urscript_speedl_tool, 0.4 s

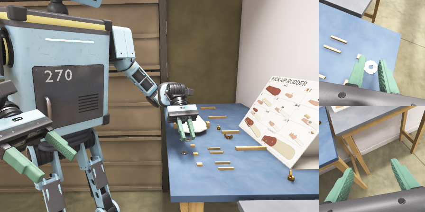R -200 183 333, 79 57 -24, -29 -1 -96, 70. L 95 258 640, 14 64 -76, -98 0 -18, 24. Base. Camera 348, 0 23 97, 100 2 0

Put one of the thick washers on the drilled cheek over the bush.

speedl(in_tool([0.000, 0.000, 0.000, 0.00, 0.00, 0.00]), a=5) # right
rq_move(94) # right
speedl(in_tool([0.035, -0.159, -0.023, 0.21, 0.00, -0.17]), a=5) # left
rq_move(255) # left
set_base([0.000, 0.000, 0.000])
